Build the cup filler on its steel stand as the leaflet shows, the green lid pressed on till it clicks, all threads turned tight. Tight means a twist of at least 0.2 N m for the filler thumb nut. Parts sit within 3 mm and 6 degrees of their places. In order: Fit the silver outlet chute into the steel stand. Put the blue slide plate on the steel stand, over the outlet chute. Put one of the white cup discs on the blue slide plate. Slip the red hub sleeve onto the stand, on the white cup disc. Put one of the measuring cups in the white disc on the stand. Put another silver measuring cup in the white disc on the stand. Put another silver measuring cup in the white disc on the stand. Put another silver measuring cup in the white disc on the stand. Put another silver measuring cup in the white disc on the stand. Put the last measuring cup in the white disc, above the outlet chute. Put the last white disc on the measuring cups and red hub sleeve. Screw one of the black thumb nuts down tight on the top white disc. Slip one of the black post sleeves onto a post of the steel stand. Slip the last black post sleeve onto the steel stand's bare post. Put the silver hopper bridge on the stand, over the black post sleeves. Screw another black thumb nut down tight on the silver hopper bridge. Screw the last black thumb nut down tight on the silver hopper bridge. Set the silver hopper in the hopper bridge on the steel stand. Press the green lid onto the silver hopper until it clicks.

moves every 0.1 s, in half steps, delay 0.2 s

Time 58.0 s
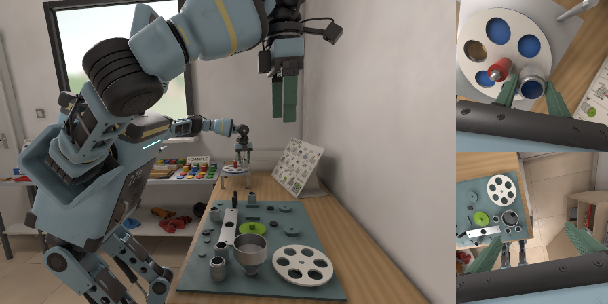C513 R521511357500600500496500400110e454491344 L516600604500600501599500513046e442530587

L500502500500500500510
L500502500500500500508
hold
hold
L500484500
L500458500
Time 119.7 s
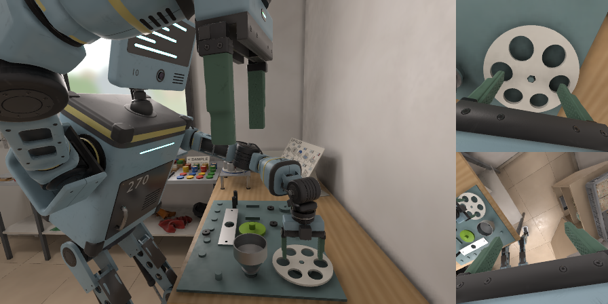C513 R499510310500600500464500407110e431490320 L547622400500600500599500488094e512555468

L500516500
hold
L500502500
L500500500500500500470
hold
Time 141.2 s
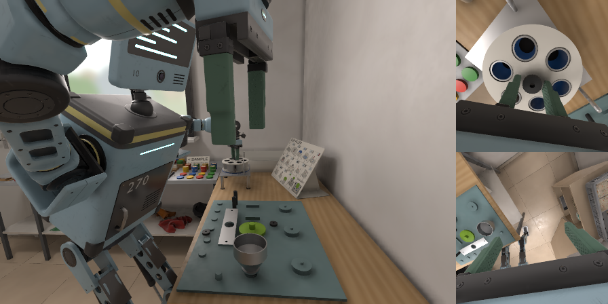C513 R499511310500600500464500407110e431490320 L502592605499600501550501413039e430531580

L499502498500418500500
L499500498500400500500e498504501
L500500500500398500500
L502500499500400500500
L500502500500398500500e500500500
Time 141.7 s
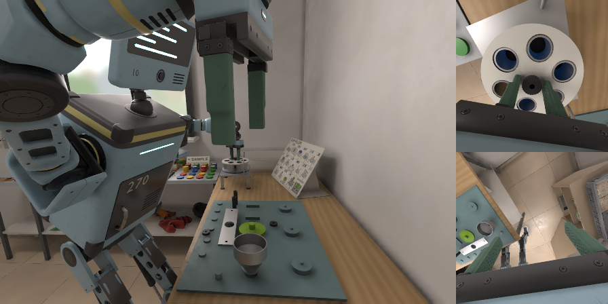C513 R499510310500600500464500407110e431490320 L502593605499600501586501449039e430531580

L500500500500398500500
L498500501500398500500e500504500
L500498500500398500500
L500500500500396500500
L500500500500398500500e500498500
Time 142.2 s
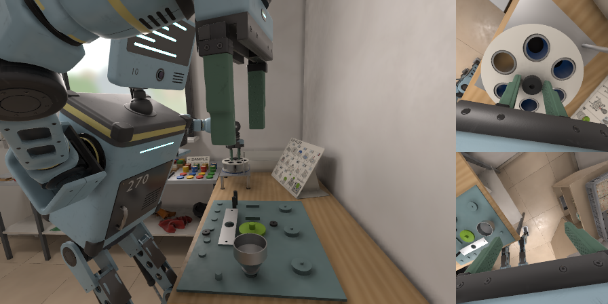C513 R499511310500600500464500407110e431490320 L502593605499600501591500541039e430531580

L500500500500398500500
L500500500500398500500e497500499
L500500500500398500500
L500500500500398500500e500500500
L500500500500398500500
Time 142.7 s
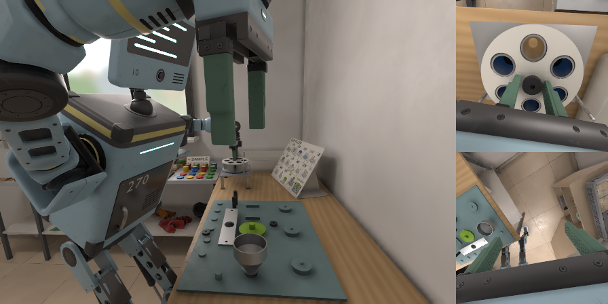C513 R499510310500600500464500407110e431490320 L502593605499600501518499598039e430530580

L500500500500398500500e500500500
L500500500500398500500
L500500500500398500500e500498500
L500500500500398500500
L500500500500398500500e500498500
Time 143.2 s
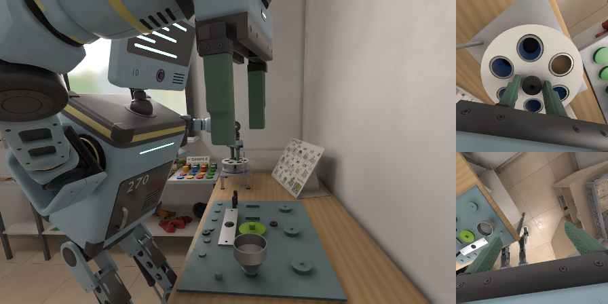C513 R499511310500600500464500407110e431490320 L502593605500600501429499571039e430529580

L500500500500398500500
L500500500500398500500e500500500
L500500500500398500500
L500500500500398500500e500498500
L500500500498404501500
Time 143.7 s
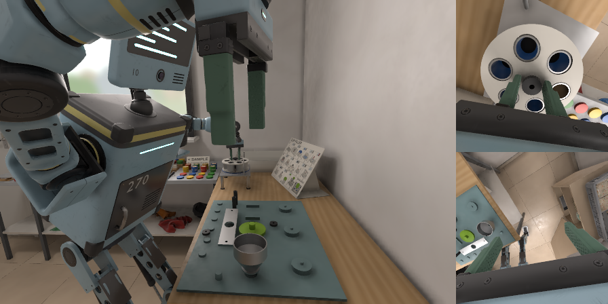C513 R499511310500600500464500407110e431490320 L502593605500600501400500492039e430529580

L500500500498440501500
L500500500500478500500
hold
L500500500500500500481
hold
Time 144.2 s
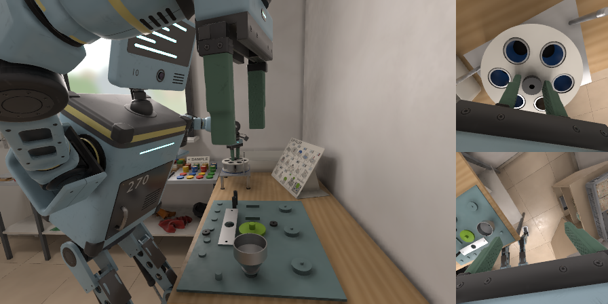C513 R499510310500600500464500407110e431490320 L502593605500600501433500426039e430528579

hold
hold
L500500500500508500500
L500500500500544500500e500506500
L500500500500582500500
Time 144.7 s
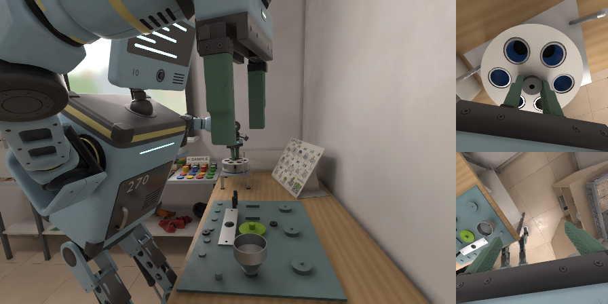C513 R499511310500600500464500407110e431490320 L502592605500600501433501426030e430527579

L500500500500598500500e497504499
L500500500500602500500
L500500500500602500500e498508501
L500500500502602499500
L500500500500602500500e500504500
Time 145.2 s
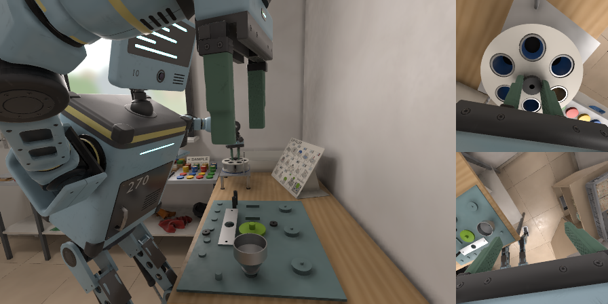C513 R499510310500600500464500407110e431490320 L502593605500600501403500477030e430528579

L500500500500602500500
L502500499500602500500e497506499
L500500500500602500500
L500500500500604500500
L500500500500602500500e497504499
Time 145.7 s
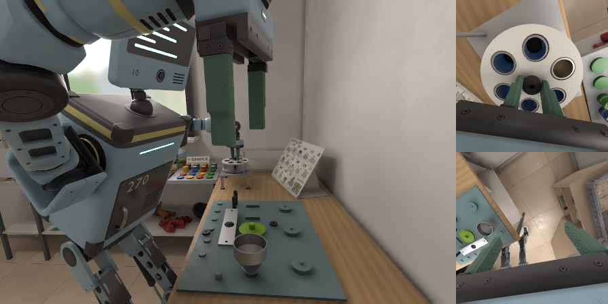C513 R499511310500600500464500407110e431490320 L502593605499600501426499567030e430530580

L502500499499602498500
L500500500500604500500e497504499
L500500500500604500500
L500500500499602498500e497504499
L500498500500602500500
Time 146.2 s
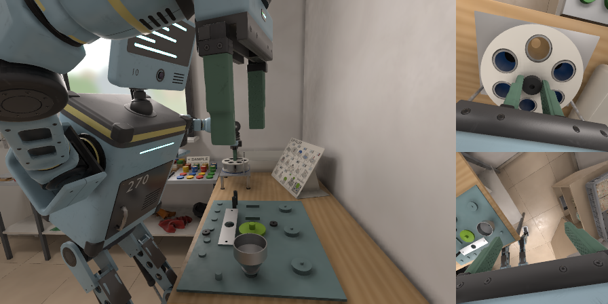C513 R499511310500600500464500407110e431490320 L502593605499600501523499597030e430530580

L500498500500602500500e497502499
L502498499500602500500
L502498499500602500500e500506500
L500498500500602500500
L500498500500604500500
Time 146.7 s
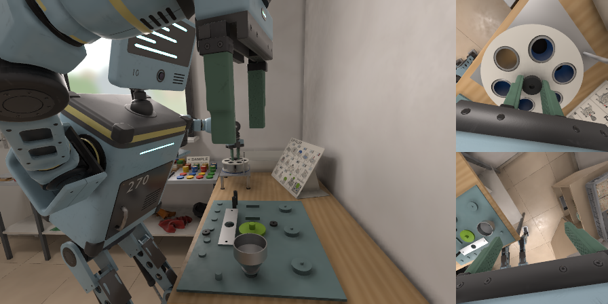C513 R499510311500600500464500407110e431490320 L502593605499600501593500537030e430530580

L500498500500604500500e497502499
L500498500500602500500
L502498499500602500500e497504499
L502498499500596500500
L502498499500560500500
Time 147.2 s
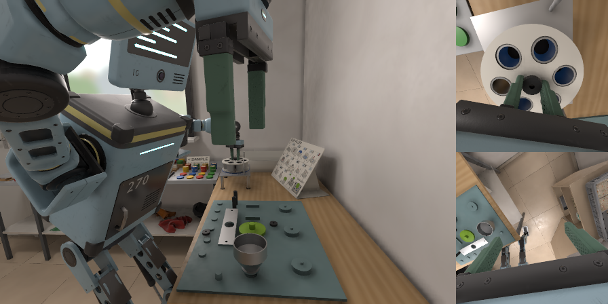C513 R499511310500600500464500407110e431490320 L502593605499600501583501444030e430531580

hold
hold
hold
L500498500500500500510
L500498500500500500509
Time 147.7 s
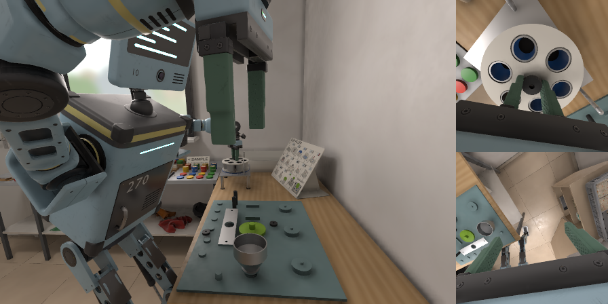C513 R499510311500600500464500407110e431490320 L502593605499600501550501413030e430531580

hold
hold
L500500500500478500500
L500500500500436500500e497504499
L500500500500408500500
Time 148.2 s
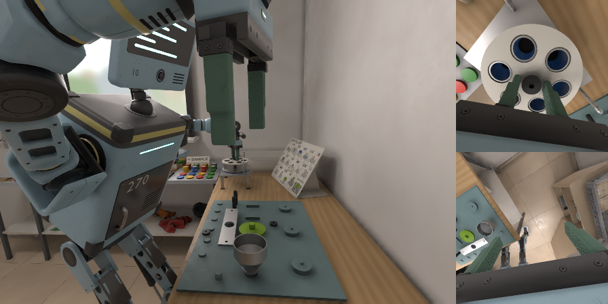C513 R499511310500600500464500407110e431490320 L502592605499600501551501414039e430531580

L500500500500398500500e497502499
L500500500500396500500
L500500500499398498500e497498499
L500500500500398500500
L500500500500398500500e497502499
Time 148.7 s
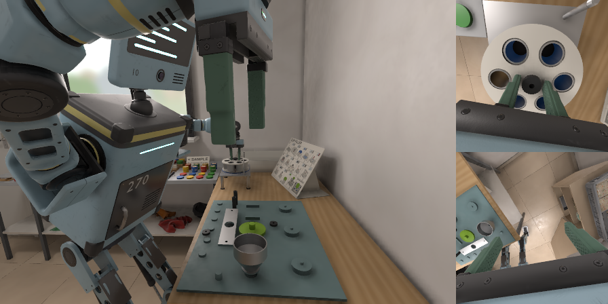C513 R499510310500600500464500407110e431490320 L502592605499600501599501484039e430531580

L500500500500398500500
L500500500500398500500e497498499
L500500500500398500500
L500500500500398500500e497502499
L500500500500398500500
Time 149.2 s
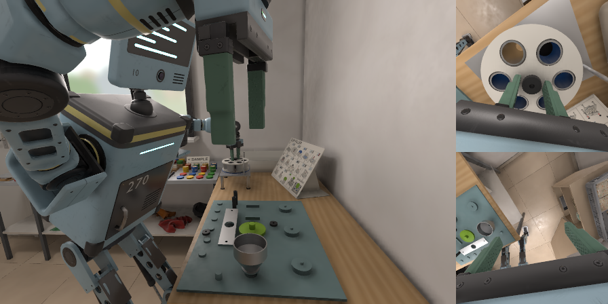C513 R499510310500600500464500407110e431490320 L502592605500600501569499572039e430530580

L500500500500398500500e500500500
L500500500500398500500
L500500500500398500500e500500500
L500500500500398500500
L500502500500398500500e500498500
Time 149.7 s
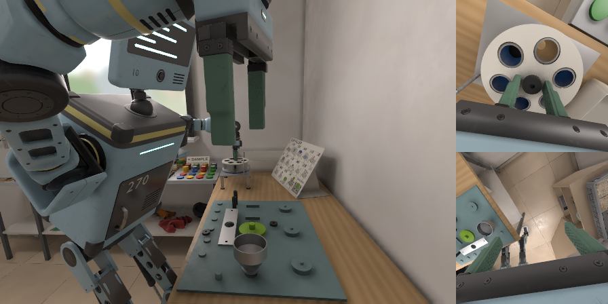C513 R499511310500600500464500407110e431490320 L502592605499600501480499598039e430530580

L500500500500398500500
L500500500500398500500e500500500
L500500500500398500500
L500500500500398500500e500498500
L500500500500398500500
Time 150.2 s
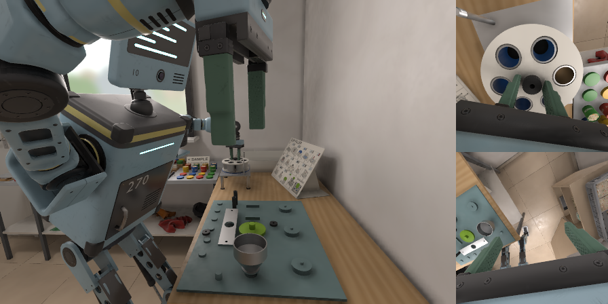C513 R499511310500600500464500407110e431490320 L502593605500600501408499539039e430529580

L500500500500398500500e500498500
L499500498500398500500
L499500498500398500500e500498500
L500500500500398500500
L500500500500396500500e503500501
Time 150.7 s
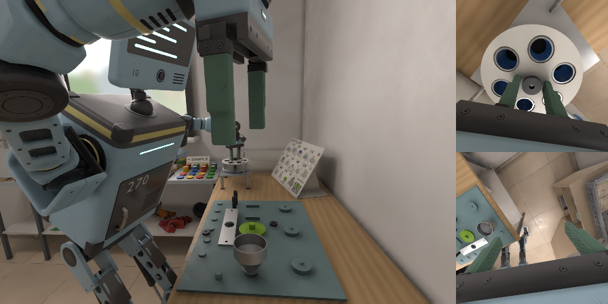C513 R499511310500600500464500407110e431490320 L502593605500600501415500447039e430528579

L500500500498420501500
L500500500500462500500
L500500500
hold
L500500500499502498481
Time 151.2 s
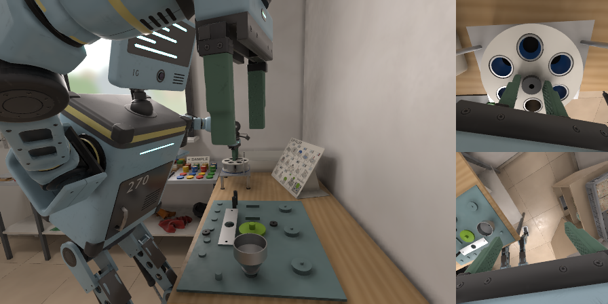C513 R499511310500600500464500407110e431490320 L502593605499600501466501406039e430528579

hold
L500500500500500500500
hold
L500500500498524501500
L500500500498564501500e503504501
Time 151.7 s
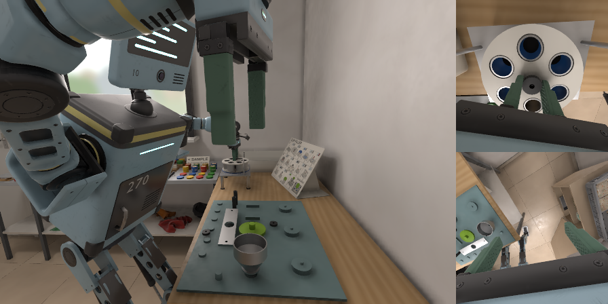C513 R499511310500600500464500407110e431490320 L502592605500600501465501406031e430528579

L500500500500592500500
L500500500500600500500e500504500
L500500500500602500500
L500500500500602500500e497504499
L500500500500602500500
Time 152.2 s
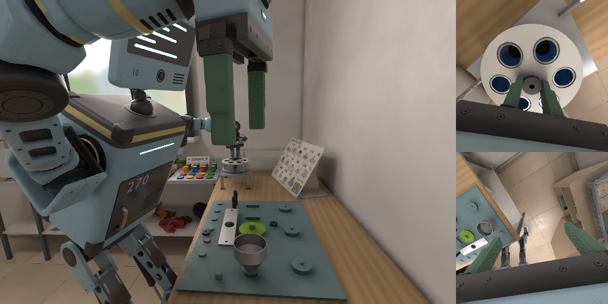C513 R499511310500600500464500407110e431490320 L502593605500600501413500451031e430528579

L500500500500604500500e497504499
L500500500502604499500
L500500500502602499500e498506501
L500500500500602500500
L500500500500602500500e500504500
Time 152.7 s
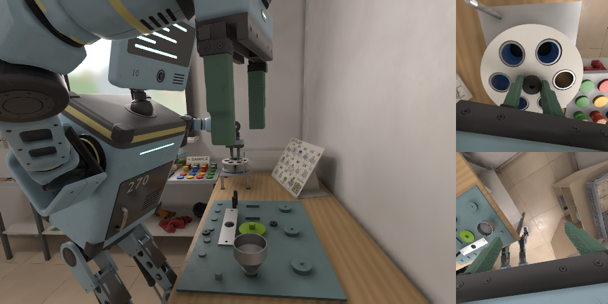C513 R499511310500600500464500407110e431490320 L502593605500600501410499544031e430529580

L502500499500602500500
L502500499500602500500e497506499
L500500500500604500500
L500500500500602500500e497502499
L502498499499602498500
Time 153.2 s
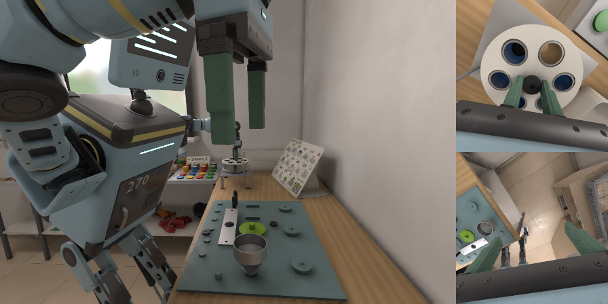C513 R499510310500600500464500407110e431490320 L502593605499600501485499599031e430530580

L502498499500604500500e497504499
L502498499502604499500
L502498499499604498500e497502499
L502498499499602498500
L502498499500602500500e497506499
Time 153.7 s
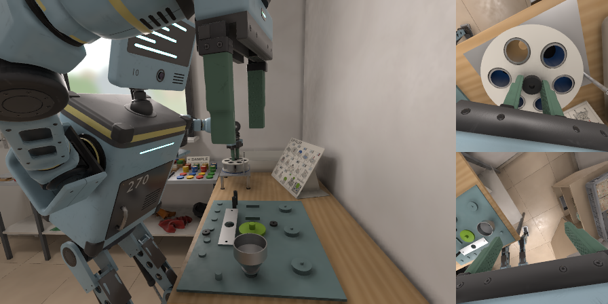C513 R499510311500600500464500407110e431490320 L502593605499600501566500575031e430530580

L502498499500602500500
L502498499499602498500e497502499
L502498499499602498500
L500498500500604500500e497504499
L500498500500604500500
